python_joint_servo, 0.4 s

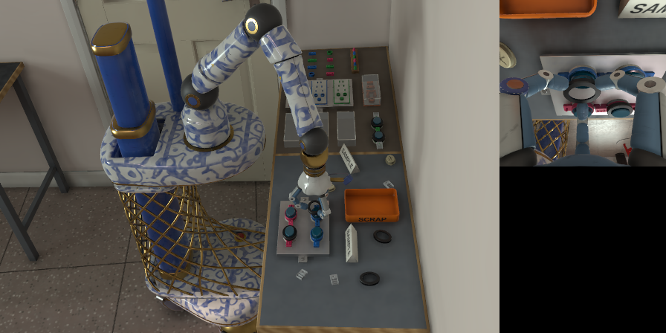R joints 14 37 -25 116 26 33 64, 393 -236 805, -2 0 -100, -51 -86 1, 41, tips 0 -30 132, 25 12 133, -24 13 133. Torso joints 500. Base. Camera 451 -1405 2035, -14 73 -67, 99 10 -11
arm.servo_j([0.251, 0.640, -0.434, 2.025, 0.449, 0.584, 1.113])
arm.gripper.move(0.041)
arm.move_thumb(0.000, -0.030, 0.132)
arm.move_index(0.025, 0.012, 0.133)
arm.move_middle(-0.024, 0.013, 0.133)
torso.move(0.500)
base.move(0.000, 0.000, 0.000)

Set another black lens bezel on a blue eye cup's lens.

arm.servo_j([0.246, 0.685, -0.428, 1.998, 0.458, 0.569, 1.126])
arm.gripper.move(0.026)
arm.move_thumb(0.000, -0.028, 0.131)
arm.move_index(0.021, 0.011, 0.131)
arm.move_middle(-0.021, 0.010, 0.131)
